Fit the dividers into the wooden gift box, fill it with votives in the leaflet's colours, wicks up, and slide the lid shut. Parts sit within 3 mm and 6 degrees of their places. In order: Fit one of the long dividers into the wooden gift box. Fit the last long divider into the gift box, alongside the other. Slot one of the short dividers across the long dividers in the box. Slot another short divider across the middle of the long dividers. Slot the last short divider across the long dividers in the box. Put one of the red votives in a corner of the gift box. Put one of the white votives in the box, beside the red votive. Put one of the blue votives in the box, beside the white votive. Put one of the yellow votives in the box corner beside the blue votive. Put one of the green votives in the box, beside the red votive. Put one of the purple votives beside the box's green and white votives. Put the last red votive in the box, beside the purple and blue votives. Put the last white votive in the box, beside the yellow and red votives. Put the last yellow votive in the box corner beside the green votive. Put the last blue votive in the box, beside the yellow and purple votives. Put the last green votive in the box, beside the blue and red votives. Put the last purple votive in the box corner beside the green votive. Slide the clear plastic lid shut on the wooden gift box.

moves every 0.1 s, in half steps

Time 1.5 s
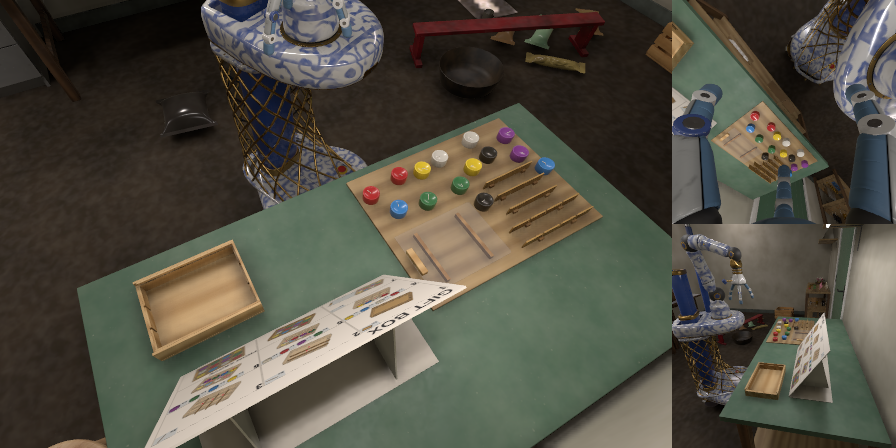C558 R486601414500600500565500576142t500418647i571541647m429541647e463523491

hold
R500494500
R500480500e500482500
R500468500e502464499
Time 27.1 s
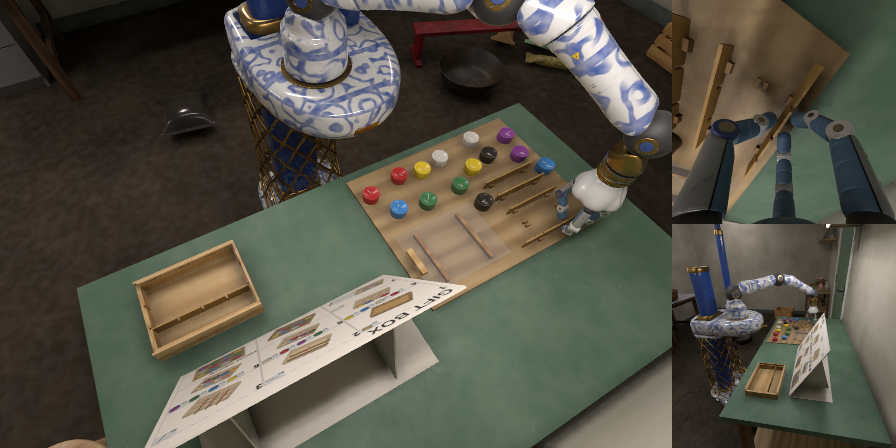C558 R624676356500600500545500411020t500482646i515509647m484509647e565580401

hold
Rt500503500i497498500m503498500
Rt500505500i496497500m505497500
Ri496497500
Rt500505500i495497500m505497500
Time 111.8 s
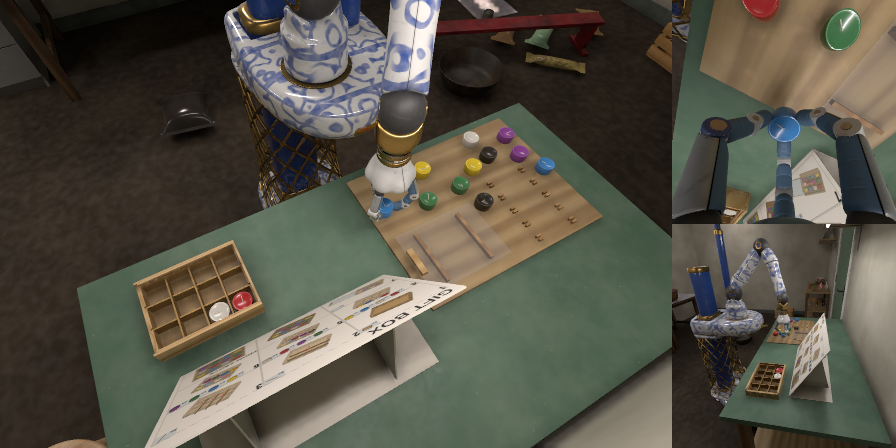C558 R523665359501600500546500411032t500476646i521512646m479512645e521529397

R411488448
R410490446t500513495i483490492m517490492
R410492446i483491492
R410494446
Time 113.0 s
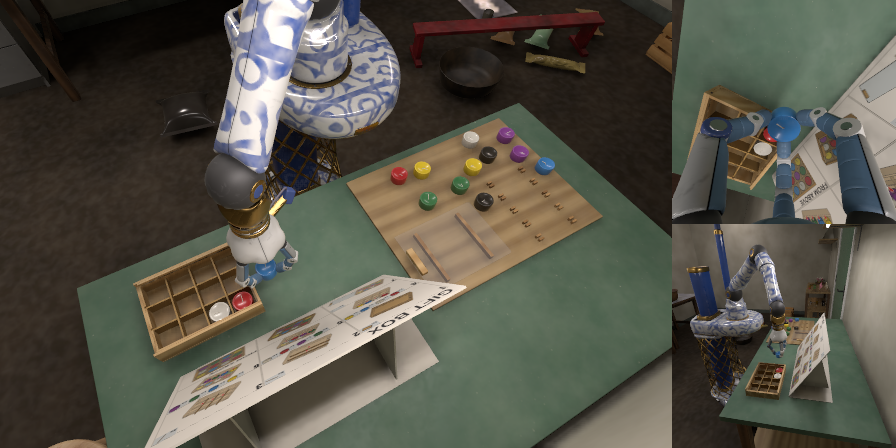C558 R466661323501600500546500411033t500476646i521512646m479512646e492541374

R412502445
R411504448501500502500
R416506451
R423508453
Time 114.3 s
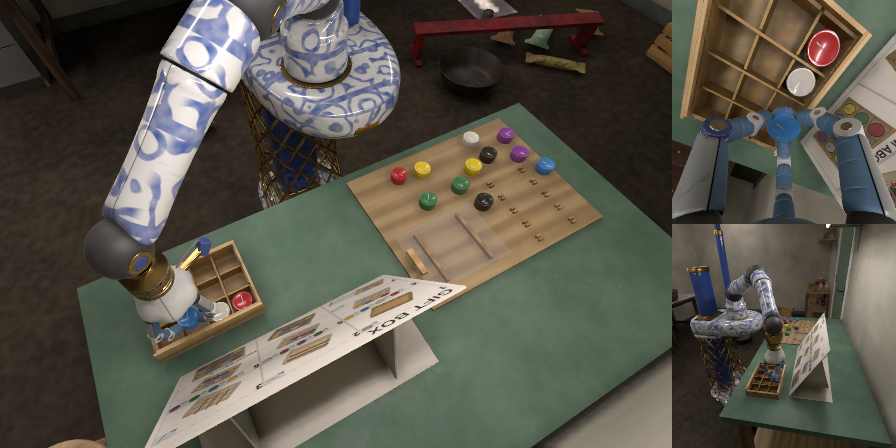C558 R435666304500600500546500411033t500476646i521512646m479512646e473562363

R499506502498500499500
R497514503
R497520503e498512494
R500524500e502516493
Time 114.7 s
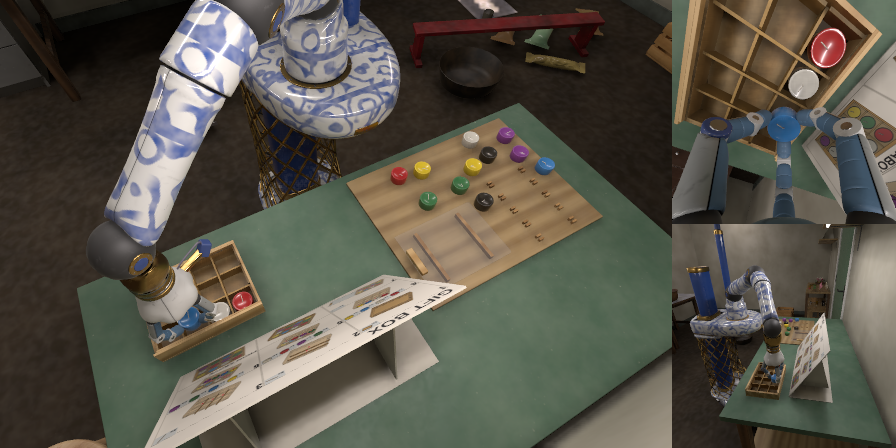C558 R435670304501600499546499411033t500476646i521512646m479512646e473563362

R500520500e500514494
R500512500
R500506500
hold
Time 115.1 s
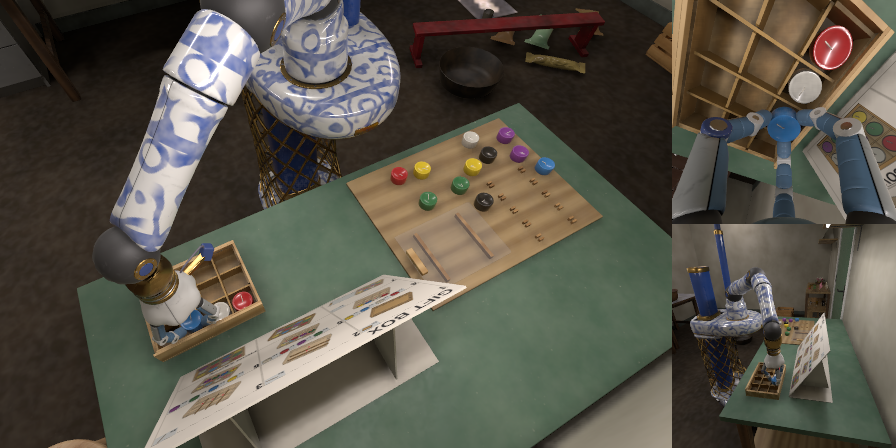C558 R435672304501600499546499411033t500476646i521512646m479512646e473565361

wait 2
Rt500506498i492496497m508496497
Rt500501500i499500500m501500500
Rt500499500i501500500m499500500
Rt500498500i501501500m499501500
Rt500498500i502501500m499501500
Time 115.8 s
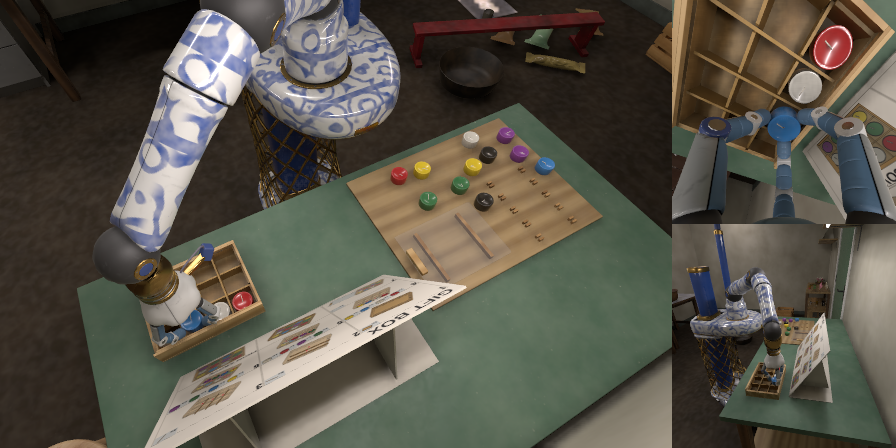C558 R435672304501600499546499411037t500474646i523513646m477513646e473565361

Rt500498500m498501500
hold
Rt500498500i502501500
Rt500498500m499501500
Rt500498500i502501500m499501500
R500492500
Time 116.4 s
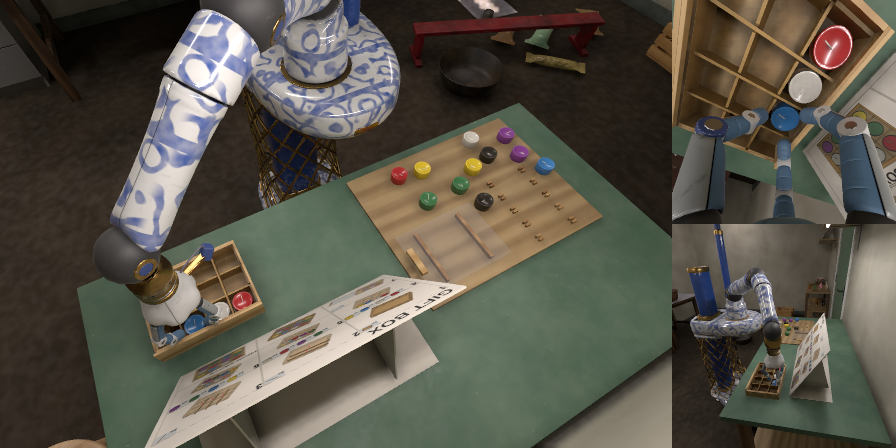C558 R435672304501600499546499411042t500471646i525515646m475515646e473565361

R500480500
R510472506
R531468514
R555470526
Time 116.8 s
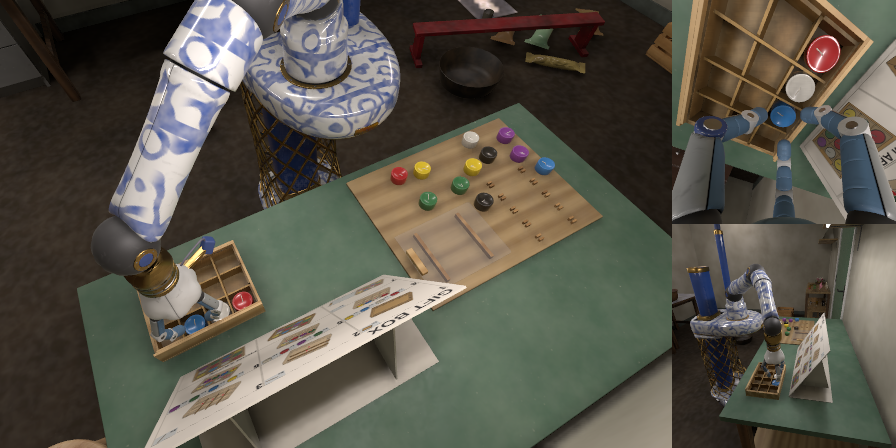C558 R438667305501600499546499411044t500470646i526515646m474515646e475559363

R579478536m499500500
R593486543
R598488546
R598492546
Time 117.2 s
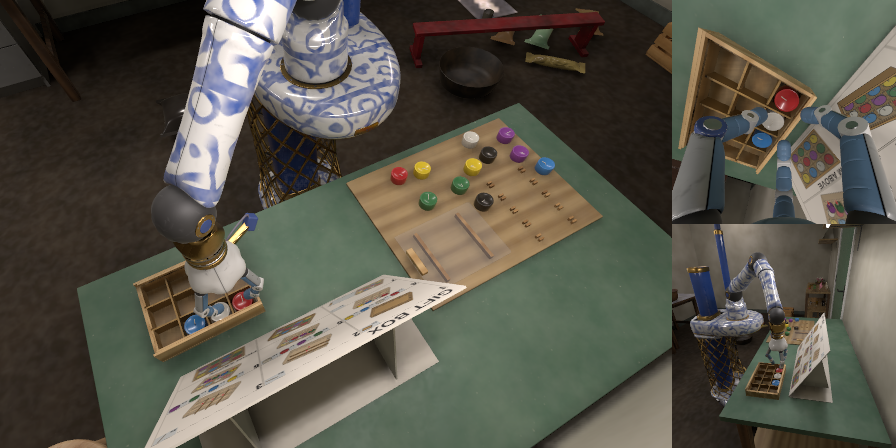C558 R456663314500600498546498411044t500470646i526515646m473515646e486547369

R596494548
R595494550e557464532
R595496552501500498500e555466533
R595498552
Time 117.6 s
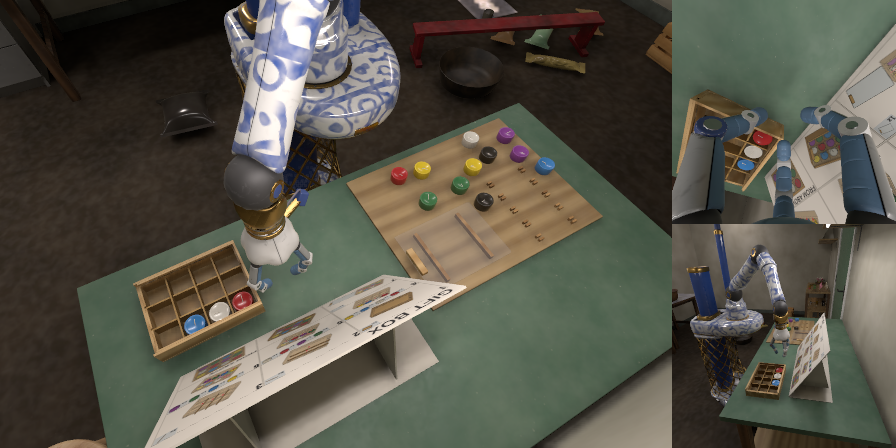C558 R477662325500600498546498411044t500470646i526515646m473515646e498539377

R592498555
R593498557
R591498560
R588498563
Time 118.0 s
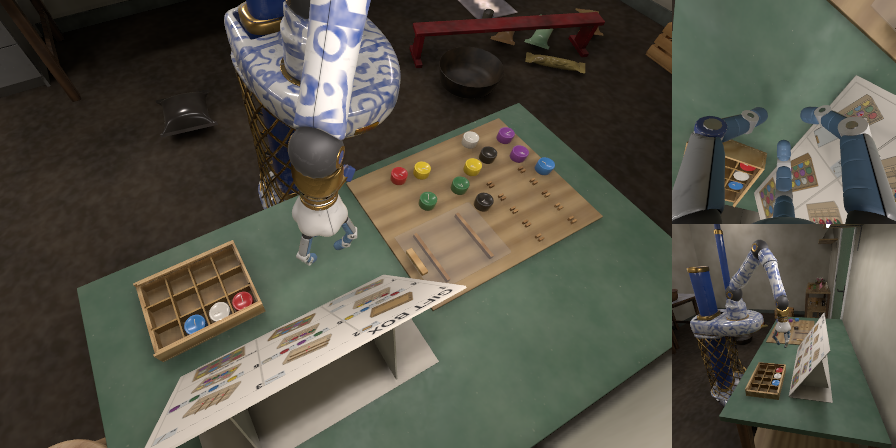C558 R496662338501600499546499411044t500470646i526515646m473515646e507532385

R585498566
R583498566
R583500568
R582500571
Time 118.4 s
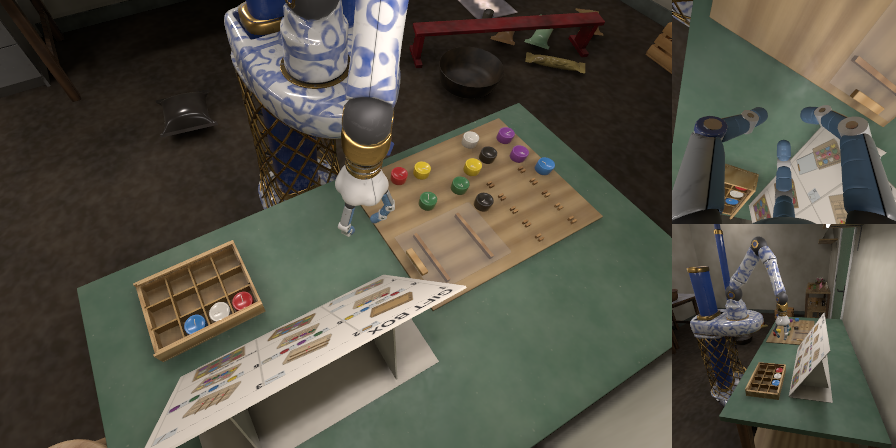C558 R514661353500600499546499411044t500470646i526515646m473515646e516528395

R579500574
R577502576
R577502576e539492551
R575502577e538494554
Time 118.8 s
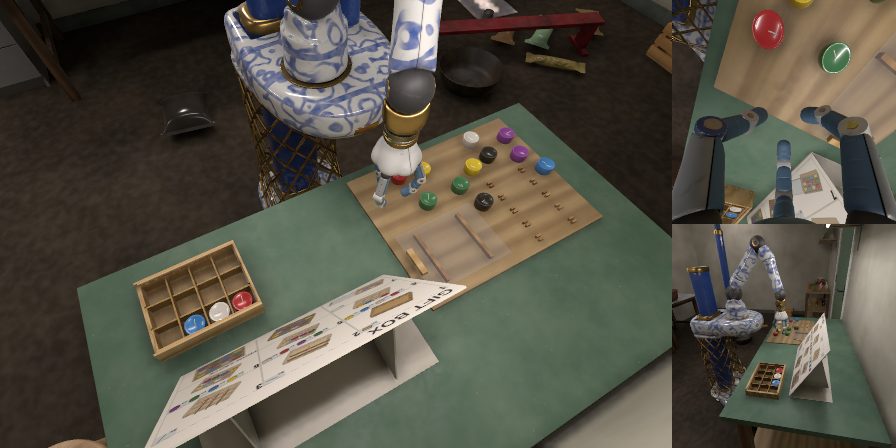C558 R530662370500600499546499411044t500470646i526515646m473515646e524526406

R574502579
R569502576
R563504572
R554506562502500499500
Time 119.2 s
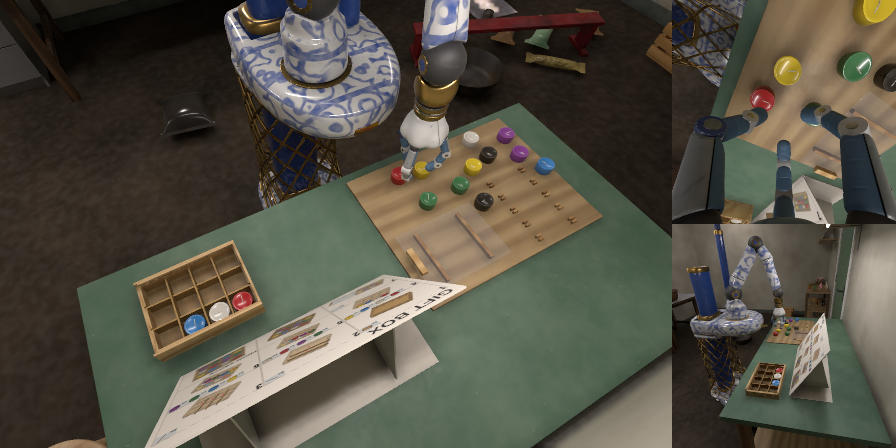C558 R545662386500600499546499411044t500470646i526515646m473515646e530525417

R542508548
R528508534
R516506519
R507504509
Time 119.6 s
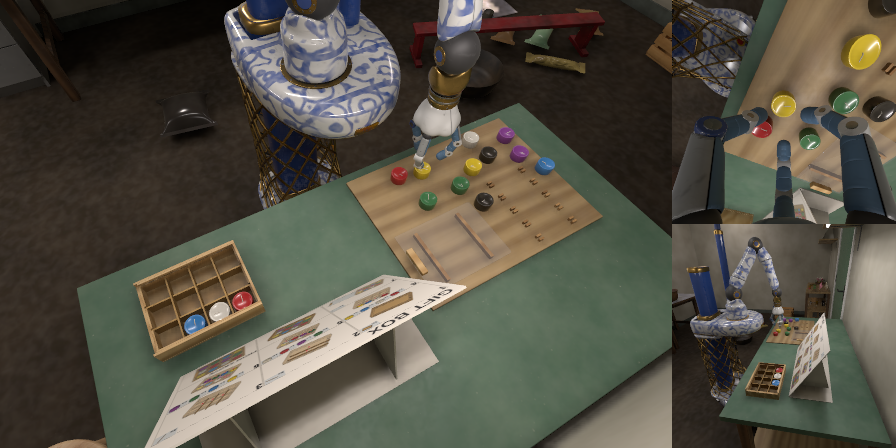C558 R551664394500600499546500411044t500470646i526515646m473515646e534526422

hold
hold
R500500500
hold
R500510500t500496500i503502500m498502500
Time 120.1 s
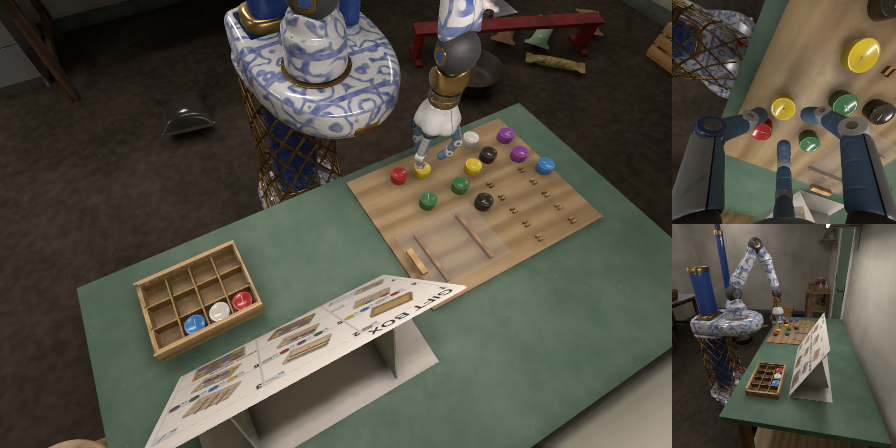C558 R552664394500600500546500411044t500470646i526515646m473515646e534526421

R499528498
R499542498
R500548500
R498542501
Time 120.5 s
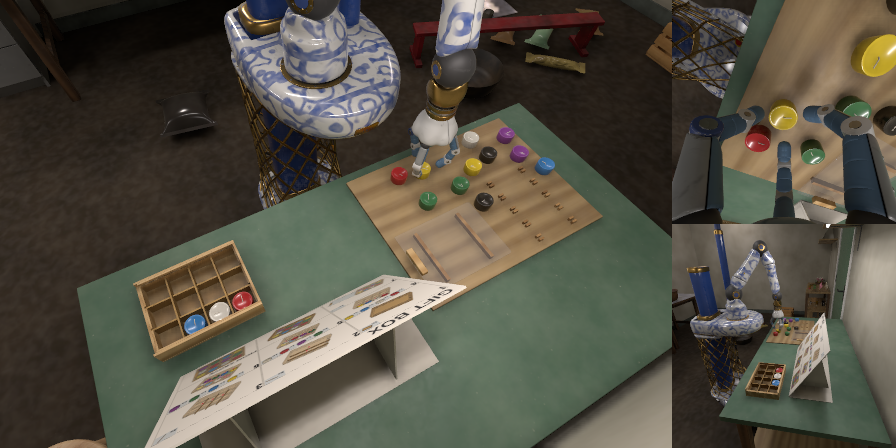C558 R552672395500600500546500411051t500466646i529517647m472517646e539531415

R499528498
R499514498
hold
hold
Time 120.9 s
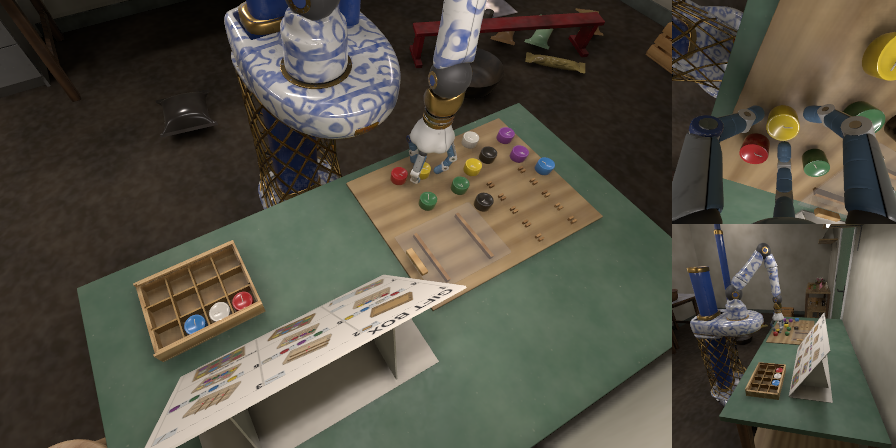C558 R551677394500600500546500411051t500466646i529517647m471517646e540534410

hold
Rt500504500i496497500m504497500
hold
Rt500504500
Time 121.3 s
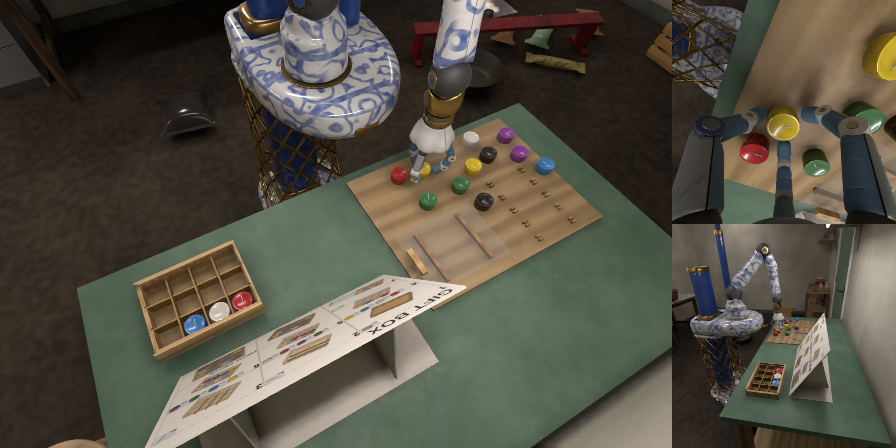C558 R551676394500600500546500411044t500469646i526515647m474515646e540534410

Rt500504500i496498500m504498500
Rt500504500i496498500m504498500
Rt500504500
Ri496498499m504498499
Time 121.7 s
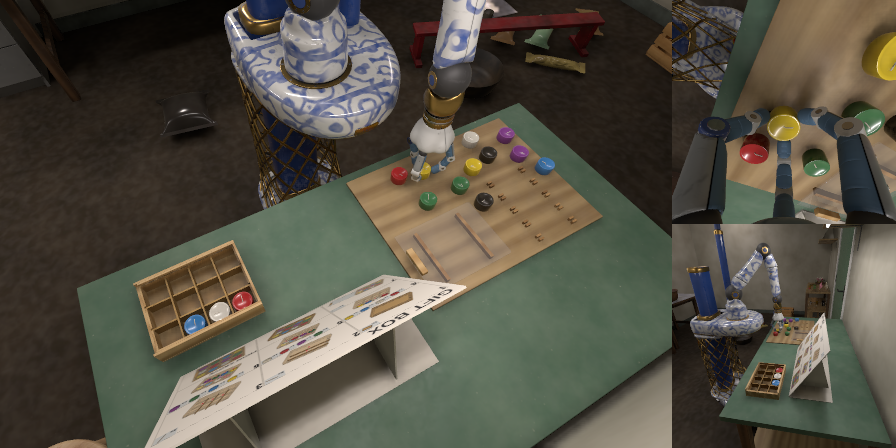C558 R551676394500600500546500411036t500473646i523513647m478513646e540534410

Rt500511496i485491494m514492494
Rt500516494i480488490m519489490
Rt500514494i482490491m517490492
R500492500t500512495i485491492m514492493
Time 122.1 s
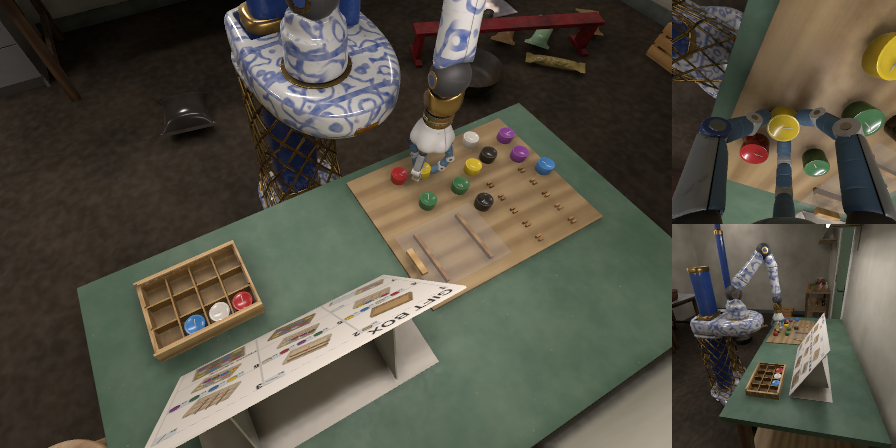C558 R551676394500600500546500411032t500475646i521512646m480512646e540534410

R500480500t500510496i487492494m512493495
R495466495t500509496i488492494
R483458484i489493495m511494496
R467458462m511494495
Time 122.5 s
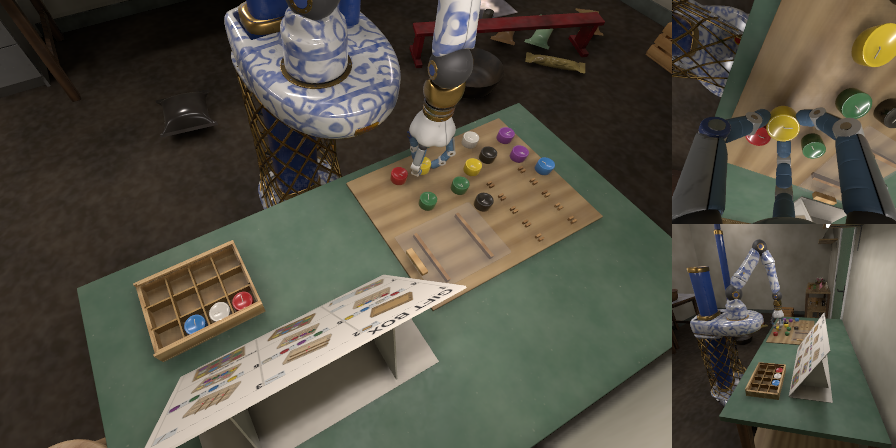C558 R549669392501600500546500411033t500474646i521512646m479512646e536530415

R446466440t500511496i487492494m513493494
R434476425t500513495i484490492m516491492
R428484418t500514495e465496462
R426488419
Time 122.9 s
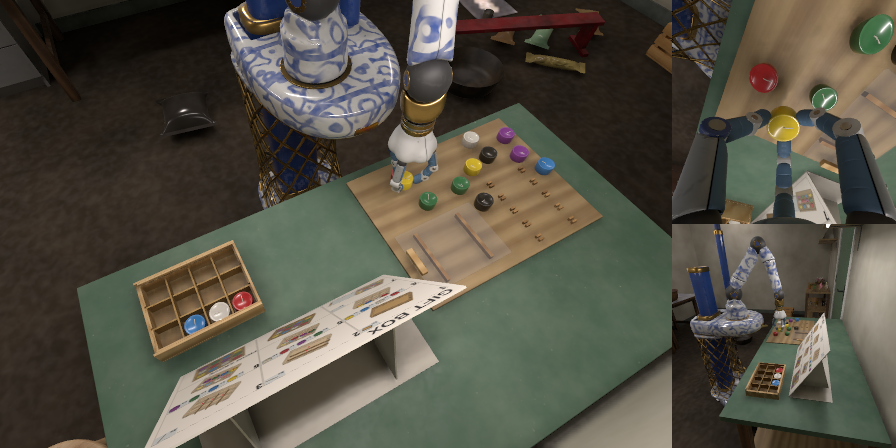C558 R535664375501600500546500411032t500475646i521512646m480512646e527526408

R426490421
R424492419
R422494420t500512495i485490492m515491493
R421494424
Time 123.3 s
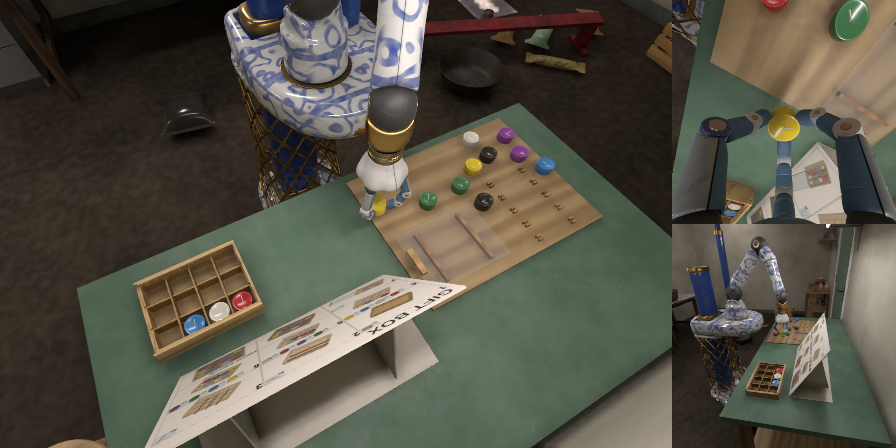C558 R519662358501600500546500411032t500475646i521512646m480512646e519528398

R420494427t500511495i486491493m514492493
R418496427i487491493
R416496430
R415496432t500513495i485490492m515491493
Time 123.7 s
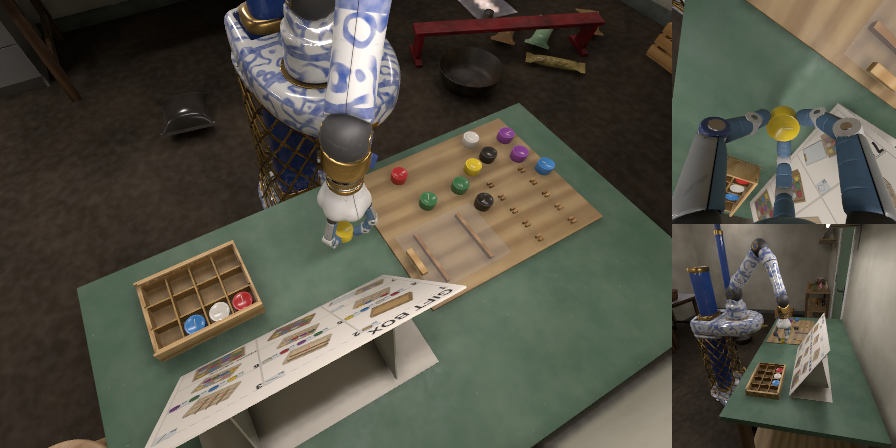C558 R502662342501600500546500411033t500474646i521512646m480512645e510531389

R413496433t500515494i482489491m517490492
R410498436499500502500t500516493i481488489m518489490e468526459
R408498438i481488490
R407498441m518489491
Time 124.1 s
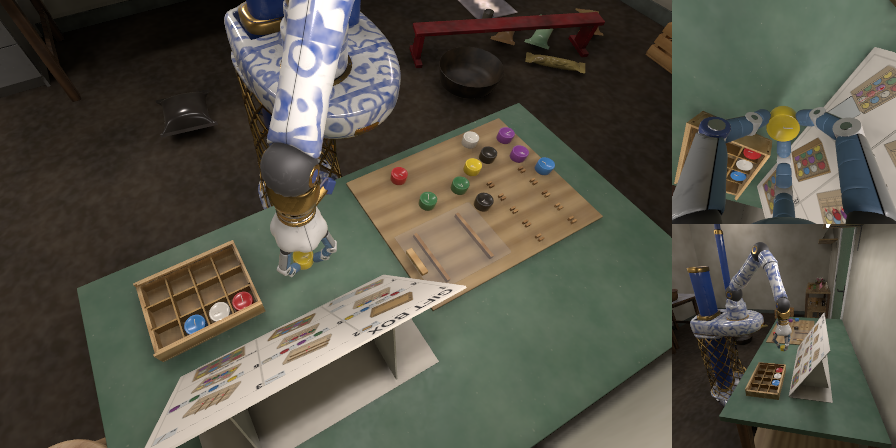C558 R483661328500600500546500411032t500474646i521512646m480511645e502536380

R406500445
R404500446
R405500448
R403500450
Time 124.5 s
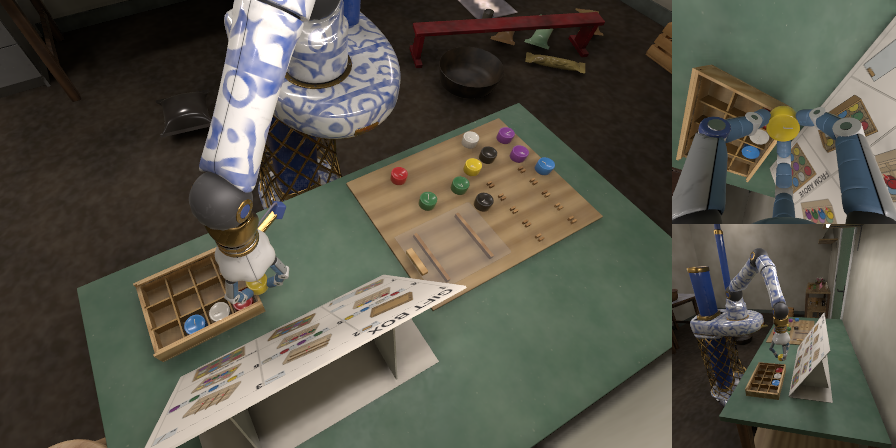C558 R462661316501600500546500411032t500474646i521512646m480511645e491544372

R402502453
R402502454501500502500
R400504455e446558471
R405506458e447560475
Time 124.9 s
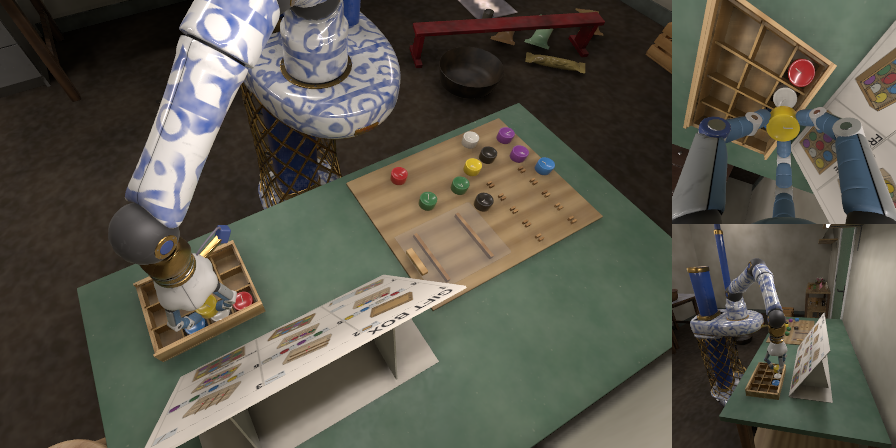C558 R441662306500600501546501411032t500474646i521512646m480511645e479555365

R413508462e445560480
R425510469e453556486
R441514475e458550491
R462514482e472538495
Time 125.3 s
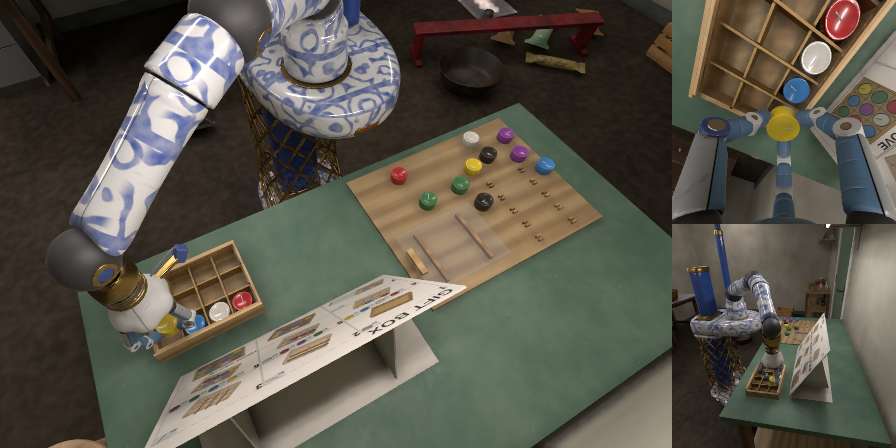C558 R426665299500600501546500411032t500474646i521512646m480511645e468568361

R478512489
R493506496
R499502498
hold
hold
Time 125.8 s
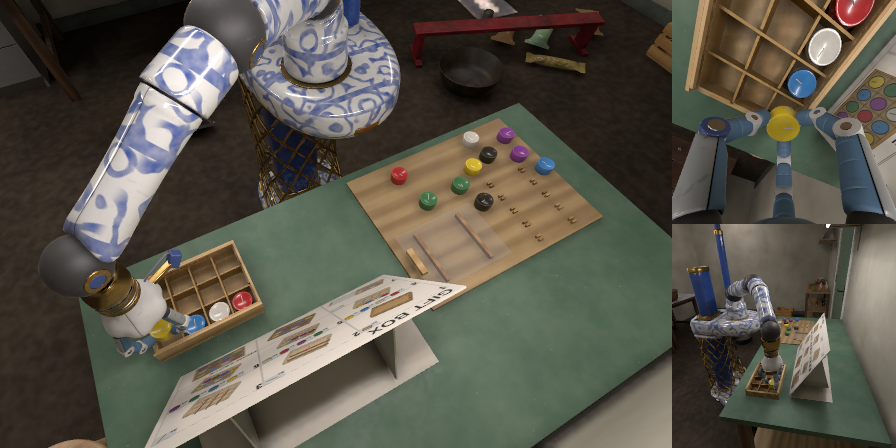C558 R425666298500600500546500411032t500474646i521512646m480511645e466571361

hold
R500506500
R498514501498500499500
R498520501
R500524500
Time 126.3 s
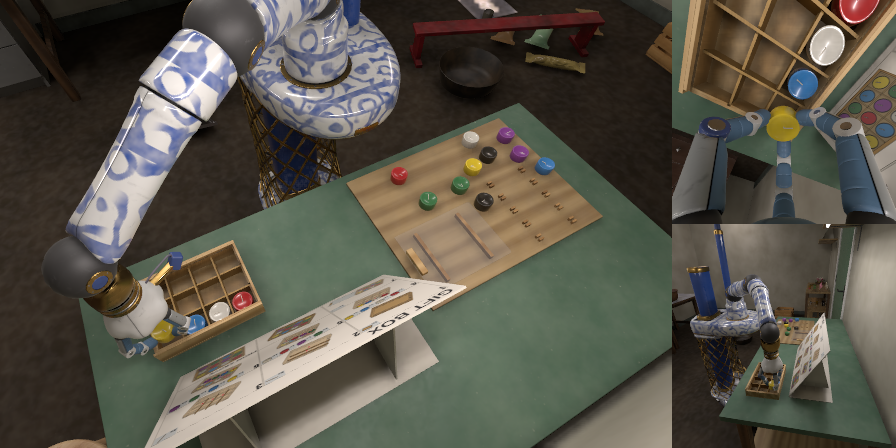C558 R425669298501600499546499411032t500474646i521512646m480511645e465572361

R500520500
R500514500
hold
Ri482487490
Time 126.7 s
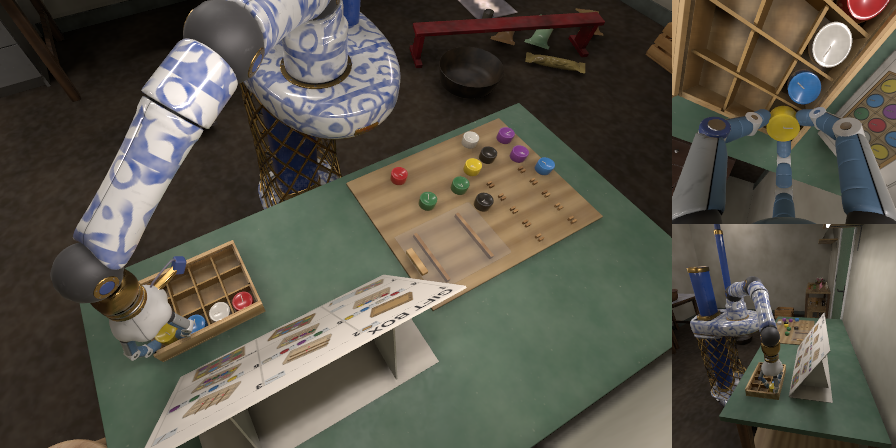C558 R425672298501600499546499411032t500474646i521512646m480511645e465574360

hold
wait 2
Rt500513495i486490493m513491494
Rt500504498i495497498m505497498
Rt500499500i501500500m499500500
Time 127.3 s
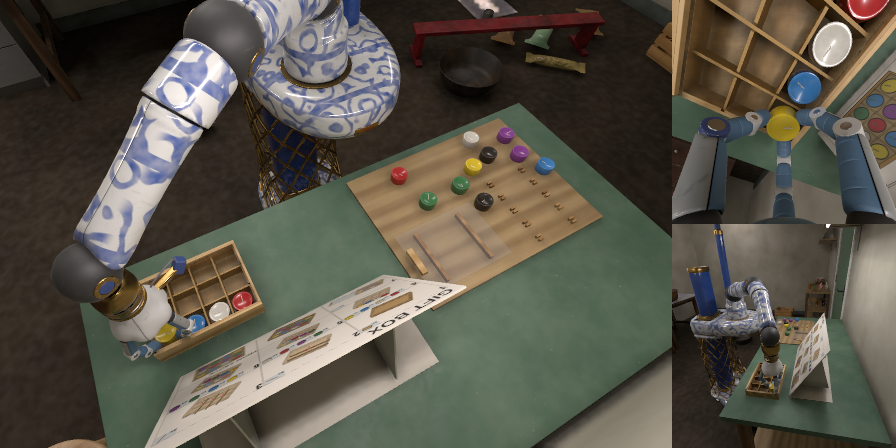C558 R425672298501600499546499411033t500474646i521511646m480511646e465574360

Rt500499500i501501500m499501500
Rt500499500i501501500m499501500
Rt500498500i501501500m499501500
Ri501500500
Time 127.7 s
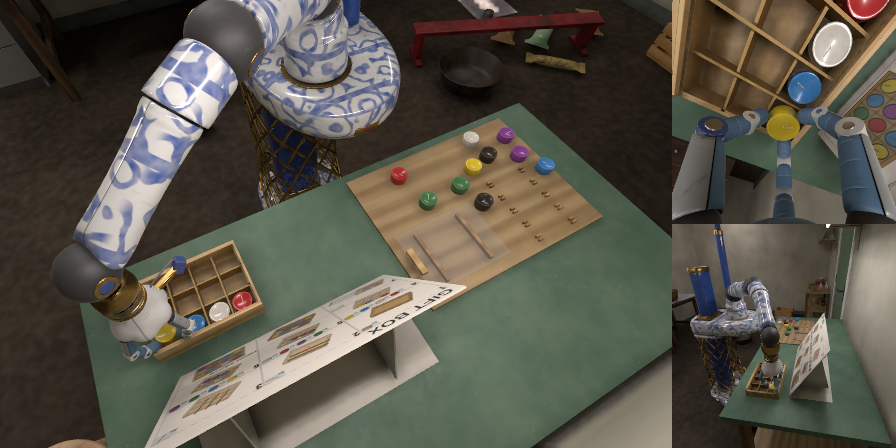C558 R425672298501600499546499411038t500471646i523513646m478513646e465574360

hold
R500498500i502501500m497501500
R500488500i502502500m497502500
R503474503i502502500
